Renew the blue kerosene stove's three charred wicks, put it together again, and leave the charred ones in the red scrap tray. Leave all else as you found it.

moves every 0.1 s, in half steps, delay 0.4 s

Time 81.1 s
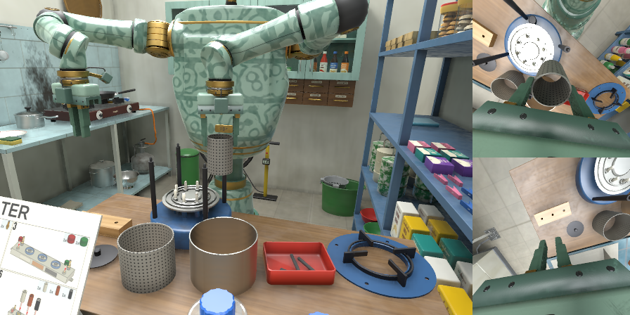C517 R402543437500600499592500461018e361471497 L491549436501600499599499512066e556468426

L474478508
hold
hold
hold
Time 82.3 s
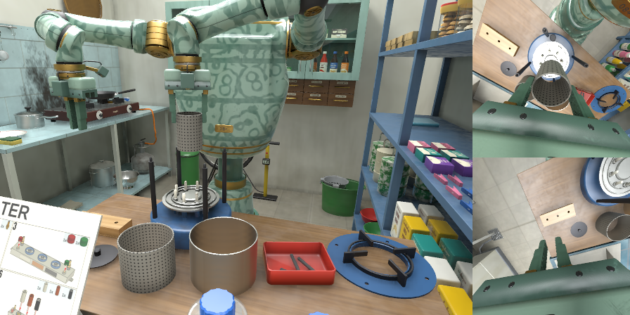C517 R398539441500600500592500461018e360471501 L470537442501600499599499512066e539461429

L500564500
L502548501
L502538501
L499530502
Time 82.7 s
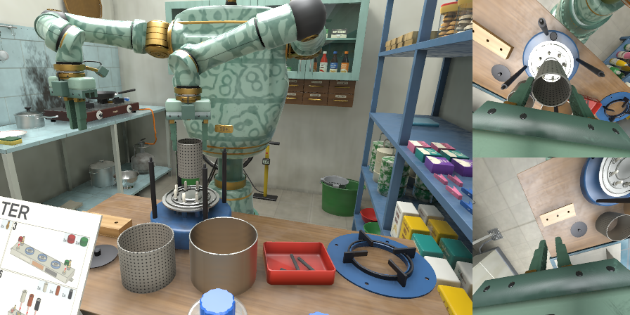C517 R398539441500600500592500461018e360471501 L470556441501600500599499512066e537475428

L500522500
L502510501
L502502501
hold
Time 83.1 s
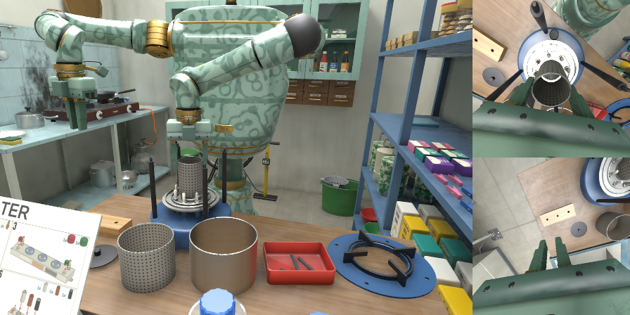C517 R398539441500600500592500461018e360471501 L470567441501600500599499512066e536483428

hold
R515514483 L500500500502500501511
R533530466 L500498500
R548544449 L500496500
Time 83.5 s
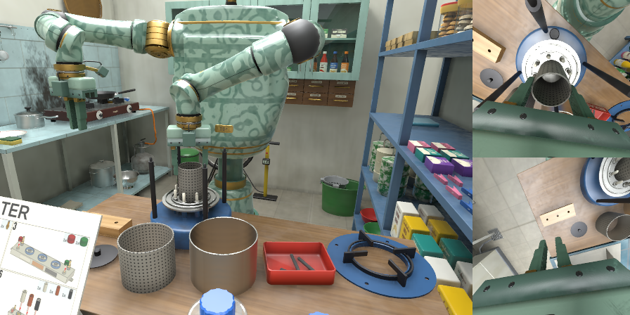C517 R398539441500600500592500461018e360471501 L470570441501600499599499512066e535485428

R555552440 L502492501
R561556439 L502474501
R563558435 L504452498
R564558434 L512438488
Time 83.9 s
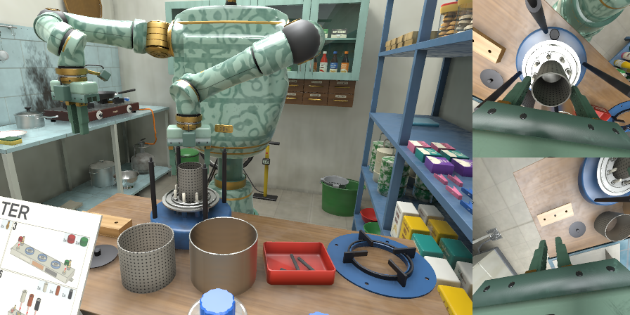C517 R402542438500600500592501461018e362472495 L470570441500600500599500512077e536485428

R564558434 L525436475
R564560434 L543444456
R564560434 L559456438
R564556434 L568470431
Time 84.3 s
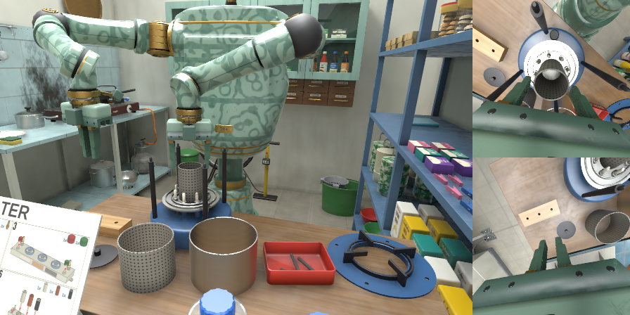C517 R415555424500600501592501461018e372476476 L471565441500600500599500512077e537481428

R560554436 L570480428e572500497
R550546446 L570492428
R540536459 L570504428
R524520477 L564524434
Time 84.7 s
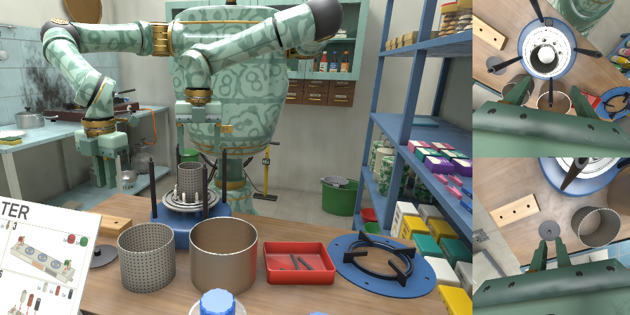C517 R428568409500600502592501461018e387485460 L479553432500600500599500512077e548472426

L557544441498498499500
L548564452
L541578457
L538584460500500500500
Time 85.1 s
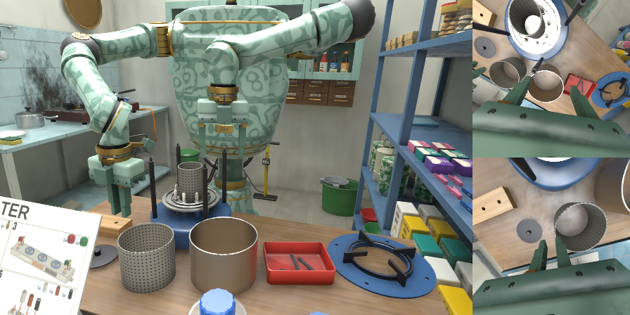C517 R440578397500600502592500461018e403493451 L495551416500600501599500512077e564473426

L537580462
L532568468
L524552477
L512528488
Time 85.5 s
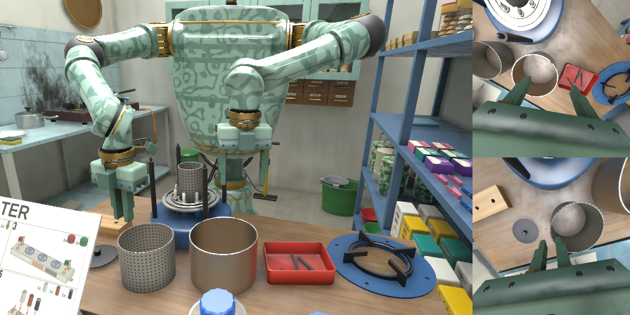C517 R441579397500600501592500461018e404494451 L506564404500600501599500512077e570483427

L502508497
hold
hold
hold
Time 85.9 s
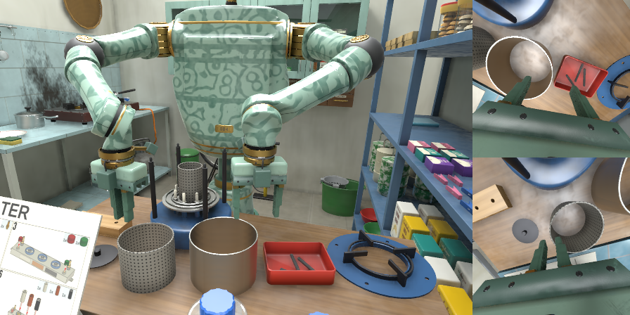C517 R441579396500600501592500461018e404494451 L513578397500600502599500512077e571493428

hold
L499498502
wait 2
R500516500496502500500 L498514499498498499460
R499534502 L498532499498498499460
R499540502497500498500 L500536500498500499464
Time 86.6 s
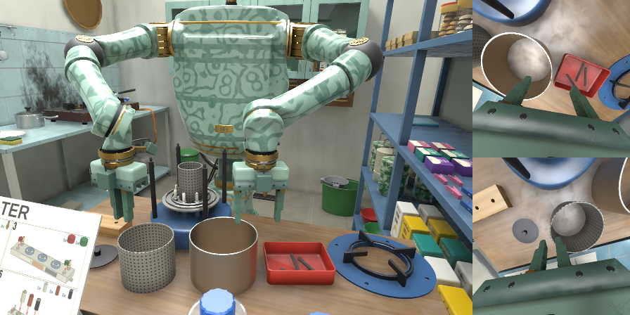C517 R441579396500600501592500461018e404494451 L514580396500600501599500512077e571494429

R500536500 L500534500
R502530501 L499528502
R502526501 L502524501
R500520500 L502520501
